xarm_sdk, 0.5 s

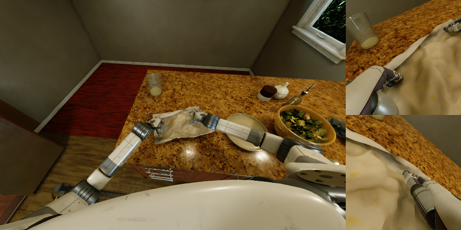R 536 -245 911, 7 6 -100, 100 -7 6, 29, tips 56 104 74, 27 144 97, 5 153 102, -17 145 97, -40 123 85. L 510 -1 935, -1 -29 -96, -98 19 -5, 96, tips 15 8 122, 21 -104 125, 4 -104 125, -12 -105 122, -28 -102 103. Base. Head -9 53. Camera 121 -12 1597, 59 -9 -80, -16 -99 0
right.set_servo_cartesian([535.6, -244.8, 911.0, 176.3, -3.7, 86.2])
right.set_gripper_position(260)
right.move_thumb(55.8, 104.2, 73.9)
right.move_index(27.1, 143.9, 96.8)
right.move_middle(4.5, 153.1, 102.5)
right.move_ring(-16.9, 145.2, 97.4)
right.move_little(-39.5, 122.7, 85.3)
left.set_servo_cartesian([510.0, -0.8, 935.0, -176.9, -16.9, -101.9])
left.set_gripper_position(850)
left.move_thumb(15.2, 7.8, 122.5)
left.move_index(20.7, -104.0, 124.8)
left.move_middle(3.8, -104.4, 125.2)
left.move_ring(-11.7, -105.1, 121.8)
left.move_little(-27.7, -102.3, 103.4)
base.move(0.0, 0.0, 0.0)
head.move(-9.1, 53.1)

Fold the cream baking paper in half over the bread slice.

right.set_servo_cartesian([536.1, -257.2, 891.6, 174.5, -3.5, 86.4])
right.set_gripper_position(262)
right.move_thumb(55.8, 104.5, 74.1)
right.move_index(27.2, 143.2, 96.5)
right.move_middle(4.8, 153.9, 101.6)
right.move_ring(-17.7, 144.5, 96.9)
left.set_servo_cartesian([510.2, 0.0, 930.2, -176.9, -16.8, -102.0])
left.set_gripper_position(834)
left.move_thumb(13.1, 4.7, 123.0)
left.move_index(20.6, -104.2, 124.9)
left.move_middle(3.7, -104.5, 125.2)
left.move_ring(-12.7, -104.1, 121.8)
left.move_little(-27.9, -103.6, 102.7)
head.move(-9.2, 53.1)
